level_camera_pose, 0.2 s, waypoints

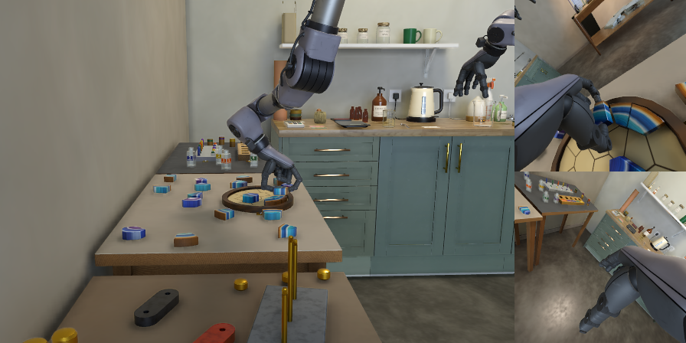R 662 73 1550, 0 100 0, -30 0 95, 96, tips 15 -12 123, 26 105 124, 5 106 125, -16 106 122, -40 102 103. L 66 343 1376, 0 100 0, -99 0 -13, 24, tips 15 -20 108, 23 -72 109, 5 -45 62, -12 -43 55, -28 -40 51. Base. Camera 375, 0 20 98, 100 0 0
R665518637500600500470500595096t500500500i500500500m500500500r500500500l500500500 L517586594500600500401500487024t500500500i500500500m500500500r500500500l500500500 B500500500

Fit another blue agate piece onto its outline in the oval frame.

R665518638 L516587594500600500401500487008t502491498i499509497m500501500l500501501
